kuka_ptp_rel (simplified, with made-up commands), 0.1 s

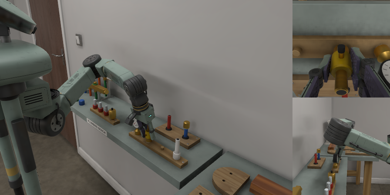R joints -26 111 75 129 82 92 78, 550 -244 54, 31 -2 -95, 6 100 0, 31. Torso joints 591. Camera -35 -783 542, 67 64 -37, 69 -72 1

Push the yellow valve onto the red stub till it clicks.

PTP_REL {A1 -0.09, A2 0.29, A3 -0.68, A4 -0.31, A5 -0.61, A6 0.36, A7 0.28}
GRIP(0.2)
